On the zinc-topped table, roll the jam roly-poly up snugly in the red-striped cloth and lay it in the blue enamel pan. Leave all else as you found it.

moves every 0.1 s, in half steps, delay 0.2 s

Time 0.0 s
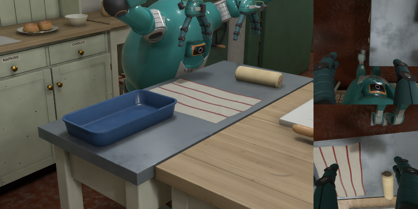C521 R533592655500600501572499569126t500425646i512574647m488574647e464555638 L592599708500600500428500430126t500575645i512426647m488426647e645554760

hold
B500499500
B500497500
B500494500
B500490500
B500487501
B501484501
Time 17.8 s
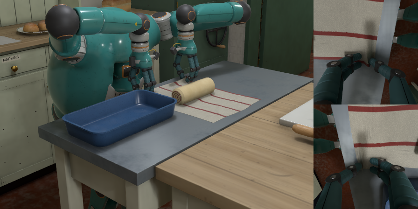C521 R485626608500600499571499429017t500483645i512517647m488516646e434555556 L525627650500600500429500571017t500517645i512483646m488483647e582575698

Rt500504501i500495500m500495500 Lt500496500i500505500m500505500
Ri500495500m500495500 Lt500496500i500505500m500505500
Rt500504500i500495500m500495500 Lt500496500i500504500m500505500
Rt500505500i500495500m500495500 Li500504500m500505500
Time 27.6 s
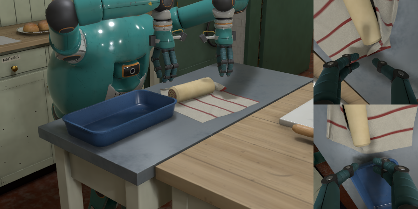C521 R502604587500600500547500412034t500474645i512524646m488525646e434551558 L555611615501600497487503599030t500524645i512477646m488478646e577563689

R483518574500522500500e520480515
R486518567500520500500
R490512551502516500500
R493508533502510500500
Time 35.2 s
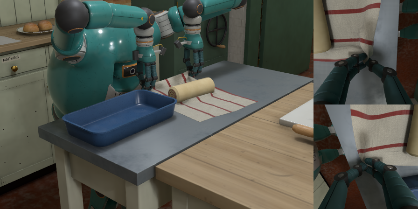C521 R487623613500600500559500420000t500494647i512505647m488505647e440552559 L530621645501600500441501581000t500505647i512494648m488495648e579560702

R484504498500492502500 L479512517500492502500
R490502499 L486508512502494500500
R492502499500498500500 L491506509
hold
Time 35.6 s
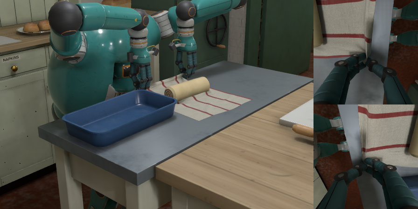C521 R483624612500600500566500425000t500494647i512505647m488505647e436553557 L524623649500600499434501575000t500505647i512494648m488495648e579560702

hold
L502500502
hold
R500498498 L502498500
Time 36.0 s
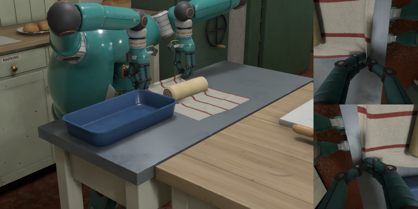C521 R483624612500600500567500425000t500494647i512505647m488505647e435553557 L523624650500600500433500575000t500505647i512494648m488495648e578560701

R503486492e491490503 L505484493
R508470485e485486504 L511468483500500502500
R516452476500500502500e483486504 L518450474
R525440469502500502500e483488504 L525436467
R532440462e489490504 L530436460502500500500e491476495
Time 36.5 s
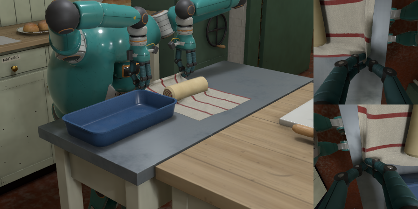C521 R483620611500600500567500426000t500494647i512505647m488505647e433552557 L524621648500600500433500574000t500505647i512494648m488495648e578559701

R537448457 L537444455
R542462452502500502500 L544458450502500502500
R546474448 L549472445502500502500
R550490447504500503500 L553490441504500503500
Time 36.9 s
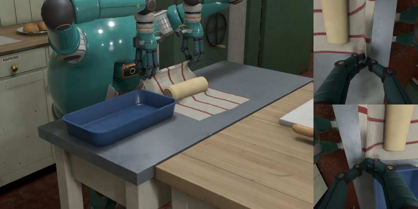C521 R490608603499600501567501426000t500494647i512505647m488505647e431550558 L531607640499600501433499574000t500505647i512494648m488495648e576555700

R550506449503500505500 L551506443505500505500e497512465
R546524452505500507500 L546526450505500505500e499518467
R541538456507500507500 L541540458507500505500e501526468
R536544461509500507500 L531550466509500507500e501528468
